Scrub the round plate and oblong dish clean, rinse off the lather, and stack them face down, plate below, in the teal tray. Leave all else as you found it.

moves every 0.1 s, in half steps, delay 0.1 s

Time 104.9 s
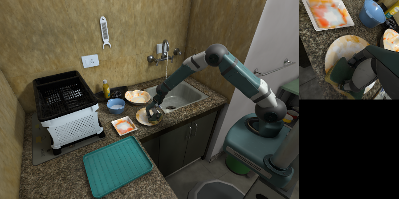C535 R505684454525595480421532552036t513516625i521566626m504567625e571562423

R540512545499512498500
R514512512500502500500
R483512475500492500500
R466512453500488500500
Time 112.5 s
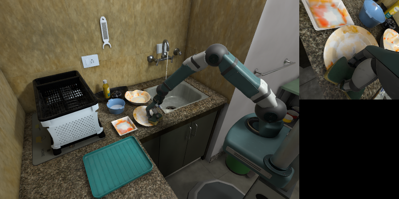C535 R506684454525595480421532553035t514516625i521567626m504566625e571562423

R511430511
R502440503
hold
R500498503
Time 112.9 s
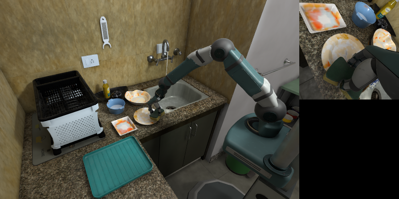C535 R508674457525595479422532554036t514517625i522569626m504569626e576556422

hold
hold
hold
hold
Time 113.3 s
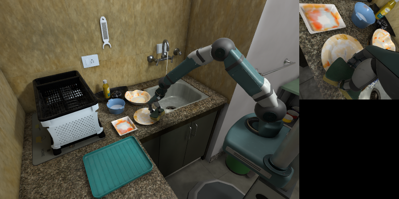C535 R509674457525595479423532554036t514518625i522569626m504569626e576556422

hold
hold
hold
R461498515513496520500
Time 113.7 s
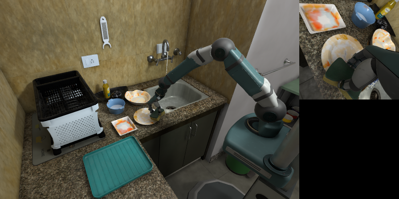C535 R508674457525595479423532554036t514518625i522569626m504569626e576556422

R422496531527490540500
R403496538534488550500
R406500539536488548500
R418512534532490544500
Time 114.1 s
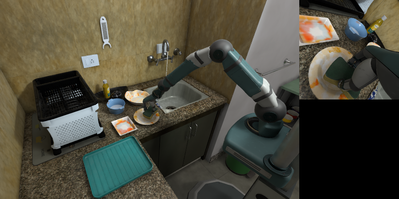C535 R495674463504600495415506553036t514518625i522569626m504569626e574558422

R433526528527494537500
R457546516516496523500
R481556502507498509500
R484538480502496503500
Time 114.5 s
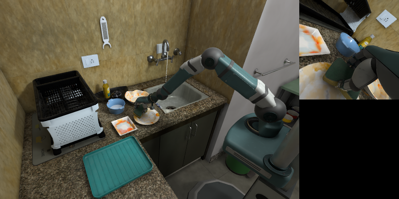C535 R480679469479597512415476547036t514518625i522569626m504569626e567568425

R481518466501494502500
R495512491500498500500
R515510526500506500500
R530508548499510498500
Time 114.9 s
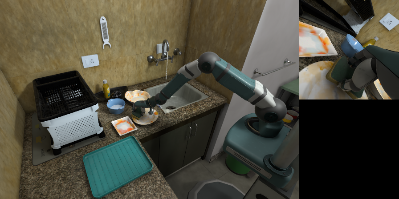C535 R477683466477596513414474544036t513519625i522570626m504570626e565571424

R530508548499510498500
R510508513500502500500
R486508476500494500500
R473508453499490498500
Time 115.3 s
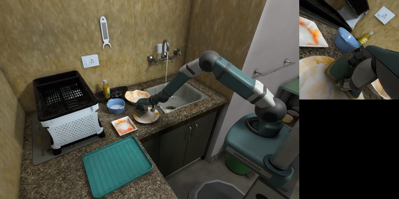C535 R481683473478596514417474548036t516519625i522570626m504569626e567571427

R473508453499490498500
R493508488500498500500
R517508528500506500500
R531508549499510498500
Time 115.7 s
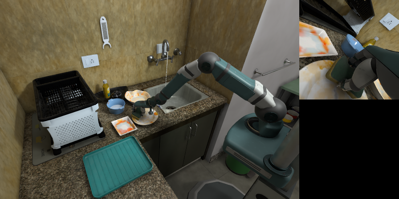C535 R477683466477596513414474544035t514519625i522570626m504569626e565571424

R530508548499508498500
R507508512499502498500
R486508476500494500500
R473508453500490500500
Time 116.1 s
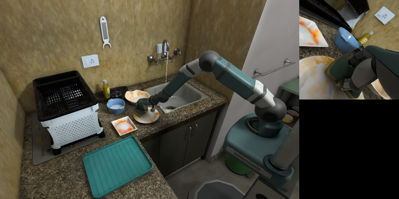C535 R481683473478597514416474548035t515519625i522570626m504569626e567571427

R473508453499490498500
R494508487499498498500
R517508528499506498500
R531506549500510500500
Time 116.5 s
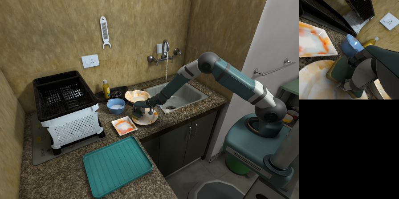C535 R477683466477597513414474544035t514519625i522570626m504570626e565571424

R530508548500508500500
R507508512499502498500
R486508476499494498500
R473508453500490497500
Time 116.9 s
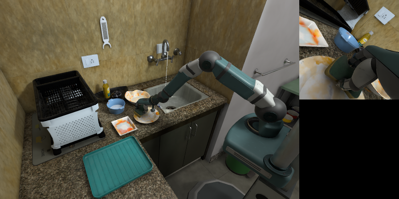C535 R481683473478596514417474548035t515519625i522570626m504569626e567571427

R474508454500490500500
R493508488500498500500
R518508526499506498500
R530506548499510498500
